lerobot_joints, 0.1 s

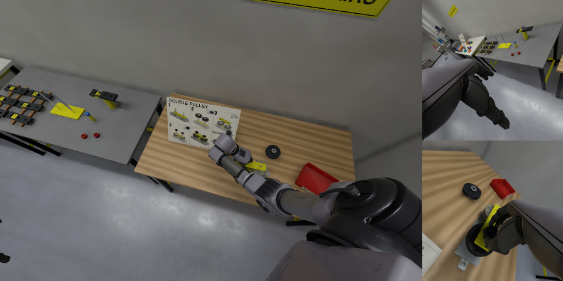R joints 10 5 58 -17 -100 145, 334 -396 968, -1 0 -100, -83 -56 1, 30, tips 16 29 123, 23 73 125, 5 75 125, -11 40 63, -27 38 57. L joints 28 27 96 26 -87 3, 592 425 1312, 0 0 -100, -100 0 0, 96, tips 15 12 123, 26 -105 124, 5 -106 125, -16 -106 122, -40 -102 103. Torso joints 790. Base. Camera 205 -43 1882, 32 -30 -90, -69 -73 0
{"right_j1.pos": 10.3, "right_j2.pos": 4.6, "right_j3.pos": 58.5, "right_j4.pos": -16.7, "right_j5.pos": -99.7, "right_j6.pos": 145.4, "right_grip.pos": 32, "right_thumb_x.pos": 16.3, "right_thumb_y.pos": 28.9, "right_thumb_z.pos": 122.7, "right_index_x.pos": 22.9, "right_index_y.pos": 73.5, "right_index_z.pos": 125.2, "right_middle_x.pos": 5.0, "right_middle_y.pos": 75.3, "right_middle_z.pos": 124.9, "right_ring_x.pos": -11.4, "right_ring_y.pos": 40.2, "right_ring_z.pos": 63.2, "right_little_x.pos": -27.1, "right_little_y.pos": 37.6, "right_little_z.pos": 56.6, "left_j1.pos": 28.4, "left_j2.pos": 26.7, "left_j3.pos": 95.8, "left_j4.pos": 26.4, "left_j5.pos": -86.6, "left_j6.pos": 2.7, "left_grip.pos": 100, "left_thumb_x.pos": 15.0, "left_thumb_y.pos": 12.0, "left_thumb_z.pos": 123.1, "left_index_x.pos": 25.9, "left_index_y.pos": -105.4, "left_index_z.pos": 124.4, "left_middle_x.pos": 5.0, "left_middle_y.pos": -106.2, "left_middle_z.pos": 125.3, "left_ring_x.pos": -16.1, "left_ring_y.pos": -106.3, "left_ring_z.pos": 121.7, "left_little_x.pos": -39.7, "left_little_y.pos": -102.0, "left_little_z.pos": 103.2, "t1.pos": 790.3, "forward.pos": 0.0, "left.pos": 0.0, "turn_left.pos": 0.0}

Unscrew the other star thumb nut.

{"right_j1.pos": 5.1, "right_j2.pos": 3.0, "right_j3.pos": 64.3, "right_j4.pos": -25.7, "right_j5.pos": -93.0, "right_j6.pos": 131.6, "right_grip.pos": 15, "right_thumb_x.pos": 19.3, "right_thumb_y.pos": 63.0, "right_thumb_z.pos": 106.7, "right_index_x.pos": 20.9, "right_index_y.pos": 48.5, "right_index_z.pos": 117.2, "right_middle_x.pos": 5.0, "right_middle_y.pos": 51.3, "right_middle_z.pos": 115.9, "right_ring_x.pos": -11.4, "right_ring_y.pos": 40.2, "right_ring_z.pos": 60.2, "right_little_x.pos": -27.1, "right_little_y.pos": 37.6, "right_little_z.pos": 54.6, "left_j1.pos": 28.5, "left_j2.pos": 26.7, "left_j3.pos": 95.8, "left_j4.pos": 26.4, "left_j5.pos": -86.6, "left_j6.pos": 2.6, "left_grip.pos": 100, "left_thumb_x.pos": 15.0, "left_thumb_y.pos": 12.0, "left_thumb_z.pos": 123.1, "left_index_x.pos": 25.9, "left_index_y.pos": -105.4, "left_index_z.pos": 124.4, "left_middle_x.pos": 5.0, "left_middle_y.pos": -106.2, "left_middle_z.pos": 125.3, "left_ring_x.pos": -16.1, "left_ring_y.pos": -106.3, "left_ring_z.pos": 121.7, "left_little_x.pos": -39.7, "left_little_y.pos": -102.0, "left_little_z.pos": 103.2, "t1.pos": 790.3, "forward.pos": 0.1, "left.pos": 0.0, "turn_left.pos": 0.0}
